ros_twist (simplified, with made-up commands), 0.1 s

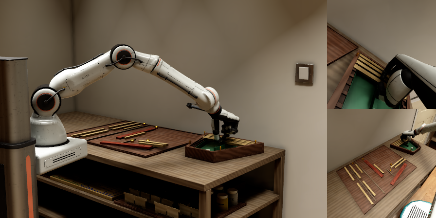R 680 -527 866, 17 -1 -99, 96 -22 17, 0, tips 24 51 155, 26 81 157, 9 63 89, -14 61 79, -31 59 72. Base. Camera -1354 -1314 1414, 86 47 -18, 48 -88 0

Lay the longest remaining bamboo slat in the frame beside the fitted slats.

twist: {linear: {x: 0.000, y: 0.000, z: 0.000}, angular: {x: 0.00, y: 0.00, z: 0.00}}
gripper: {position: 0.002}
thumb: {thumb_x: -0.002, thumb_y: -0.010, thumb_z: 0.008}
index: {index_x: -0.002, index_y: 0.011, index_z: 0.003}
middle: {middle_x: 0.000, middle_y: 0.000, middle_z: 0.000}
ring: {ring_x: 0.000, ring_y: 0.000, ring_z: 0.000}
little: {little_x: 0.000, little_y: 0.000, little_z: 0.000}
cmd_vel: {linear: {x: 0.000, y: 0.000}, angular: {z: 0.00}}
